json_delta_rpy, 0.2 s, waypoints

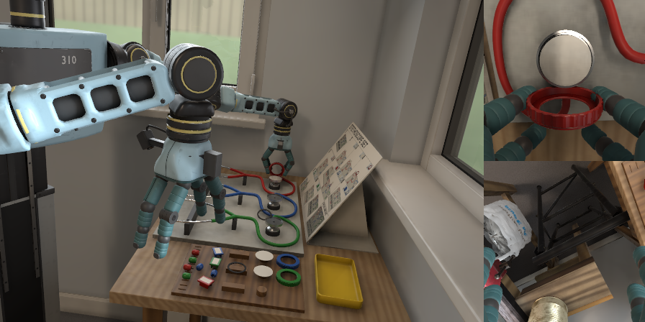R 535 -69 244, 0 0 -100, 0 100 0, 112, tips 19 -66 131, 19 66 131, -19 66 131, -19 -66 131. L 268 759 54, -1 0 -100, -90 -44 1, 43, tips 19 29 131, 19 -30 131, -19 -24 130, -19 24 130. Base. Camera 868 -474 522, -49 81 -31, 83 54 9

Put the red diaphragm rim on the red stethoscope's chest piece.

{"right": {"position": {"x": 0.0, "y": -0.1, "z": 0.0}, "rotation": {"roll": 0.0, "pitch": -0.1, "yaw": 0.0}}, "left": {"position": {"x": 2.3, "y": -4.9, "z": -1.4}, "rotation": {"roll": -0.1, "pitch": -0.1, "yaw": 0.0}, "grip": 0.25, "thumb": {"thumb_x": 0.0, "thumb_y": -4.5, "thumb_z": -1.3}, "index": {"index_x": 0.0, "index_y": 6.0, "index_z": -1.0}, "middle": {"middle_x": 0.0, "middle_y": 0.1, "middle_z": 0.0}, "ring": {"ring_x": 0.0, "ring_y": -0.1, "ring_z": 0.0}}, "base": {"forward": 0.0, "left": -0.1, "turn_left": 0.0}}
